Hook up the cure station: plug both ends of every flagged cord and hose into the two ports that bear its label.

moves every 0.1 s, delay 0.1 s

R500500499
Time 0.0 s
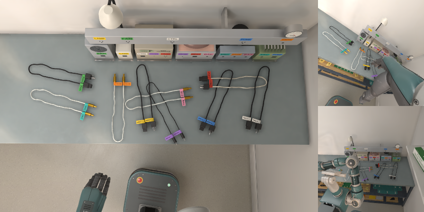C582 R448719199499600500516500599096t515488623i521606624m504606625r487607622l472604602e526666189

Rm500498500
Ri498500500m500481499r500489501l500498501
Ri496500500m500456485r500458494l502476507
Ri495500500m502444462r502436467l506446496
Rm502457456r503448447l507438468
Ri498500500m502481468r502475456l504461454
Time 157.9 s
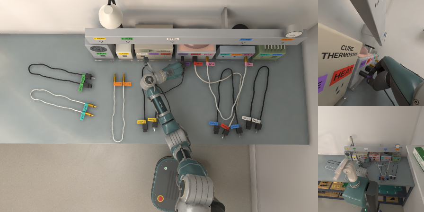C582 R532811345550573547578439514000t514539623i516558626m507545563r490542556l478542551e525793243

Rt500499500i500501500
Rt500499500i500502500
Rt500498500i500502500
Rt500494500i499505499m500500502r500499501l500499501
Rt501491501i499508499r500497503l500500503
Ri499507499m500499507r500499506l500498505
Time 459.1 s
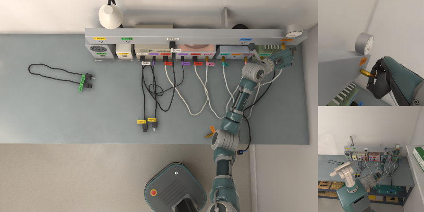C582 R644767346550573547578439513000t517539605i518560606m506544567r490541560l478541554e574772244

R495502513t502509496m500501499r499501499
R495502515t502510495i502491497r499500499l500500499
R494503516i502490496m500500499
R493504516t503511494m500500499r500500499
R493504516
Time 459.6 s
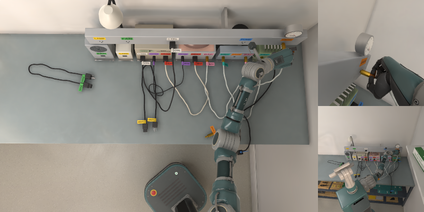C582 R644767346550573547578439512000t517539605i519559605m506544566r490542559l478541553e575770245

R494504513t502513493i502489496m500500499r500501499l500501499
R493504513
R493502513t502514492i502488495m500500498r500501498
R493500513
R495500513t502515491i502487494l500500499
R497500513
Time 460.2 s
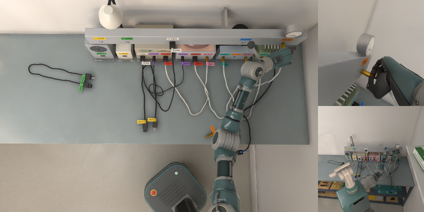C582 R643767347550573547578439512000t517539605i518559605m506544564r490543557l478542552e574770246

R498501513
R499502513
R497504513
R495505513
R493505514
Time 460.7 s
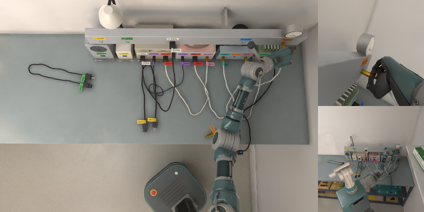C582 R643767347550573547578438512000t517539605i519559605m506544563r490543556l478542551e575770246

R492503513
R496500509
R501497504
R501497504
hold
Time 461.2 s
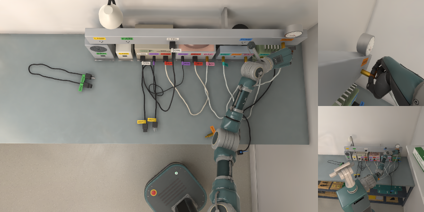C582 R643767347550573547578439512000t517539606i519559605m506544563r490543556l478542551e574770245

hold
R499498501
R499498497
R499499498
R498499500t502511493i502490495
